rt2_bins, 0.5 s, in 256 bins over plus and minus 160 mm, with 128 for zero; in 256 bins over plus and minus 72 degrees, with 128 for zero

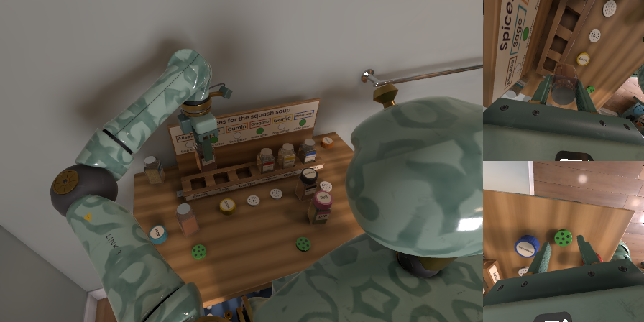R 384 -297 39, 0 0 -100, -94 -34 0, 51. L 549 175 191, 0 0 -100, -98 -22 0, 44. Base. Camera 60 209 609, 70 -19 -69, -28 -96 -2

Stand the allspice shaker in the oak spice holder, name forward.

0 128 128 128 128 128 128 136 147 150 72 128 129 108 172 128 128 128
